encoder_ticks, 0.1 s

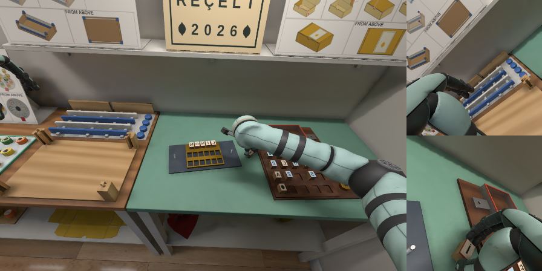R joints 65 52 -55 100 84 -133 156, 583 -257 27, 0 -1 -100, 56 -83 1, 29, tips 12 18 105, 20 60 106, 6 60 105. L joints 104 94 -61 112 119 -97 75, 523 303 328, 0 0 -100, -100 0 0, 81, tips 13 10 103, 18 -89 104, 3 -90 105. Torso joints 187. Base. Camera 208 -11 508, 70 -11 -70, -13 -99 3
2786,2634,1428,3184,3006,540,3824,29,12,18,105,20,60,106,6,60,105,3232,3118,1351,3327,3398,947,2905,81,13,10,103,18,-89,104,3,-90,105,187,0,0,2048

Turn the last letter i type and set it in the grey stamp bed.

2781,2633,1430,3181,3000,550,3819,29,12,18,105,20,60,106,6,61,105,3233,3118,1351,3328,3398,947,2905,81,13,10,103,18,-89,104,3,-90,105,187,0,0,2048
